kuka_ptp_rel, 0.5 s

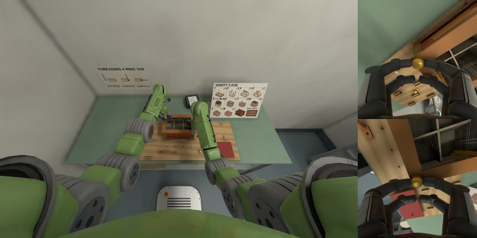R joints -12 11 10 87 121 142 150, 498 -123 134, -1 -6 -100, 97 -25 0, 18, tips 18 -18 130, 18 17 131, -18 10 128, -18 -9 128. L joints -9 34 30 21 144 106 -153, 623 123 131, -5 4 -100, -62 -79 0, 18, tips 18 18 130, 18 -17 130, -18 -11 129, -18 11 129. Torso joints 845. Base. Head 0 56. Camera 106 0 879, 56 0 -83, 0 -100 0

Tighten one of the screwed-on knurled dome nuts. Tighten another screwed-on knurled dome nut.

R: PTP_REL {A1 -0.10, A2 -0.57, A3 1.48, A4 -0.92, A5 1.15, A6 -2.12, A7 -15.75}
R: GRIP(20.9)
R: SET_thumb({thumb_x -0.1, thumb_y -5.3, thumb_z 2.2})
R: SET_index({index_x 0.0, index_y 7.1, index_z 3.0})
R: SET_middle({middle_x 0.0, middle_y 1.2, middle_z -0.7})
R: SET_ring({ring_x 0.0, ring_y -1.9, ring_z -0.1})
L: PTP_REL {A1 -0.06, A2 0.17, A3 -1.49, A4 2.34, A5 0.19, A6 2.04, A7 16.02}
L: GRIP(21.2)
L: SET_thumb({thumb_x 0.0, thumb_y 4.4, thumb_z 0.9})
L: SET_index({index_x 0.0, index_y -7.2, index_z 2.7})
L: SET_middle({middle_x 0.0, middle_y -3.3, middle_z 0.4})
L: SET_ring({ring_x 0.0, ring_y 3.9, ring_z 0.6})
